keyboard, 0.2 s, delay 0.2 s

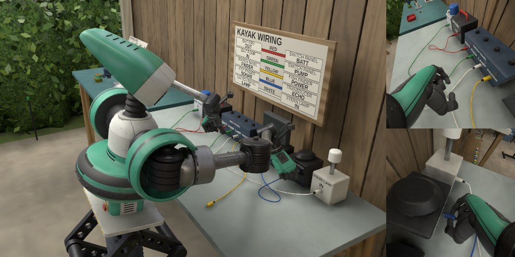R 387 776 1198, 22 92 32, 44 20 -88, 2, tips 17 34 106, 18 57 107, 6 45 62, -10 43 56, -22 42 50. L 118 691 1435, 41 91 1, 46 -20 -87, 13, tips 17 -27 106, 18 -67 108, 6 -43 74, -10 -40 66, -21 -39 60. Base. Camera 805, 0 42 91, 100 1 0

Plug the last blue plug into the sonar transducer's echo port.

R> d5 f1 w3 e2 x2 thumb 1 3 -2 index 1 -3 -2 little 1 0 1
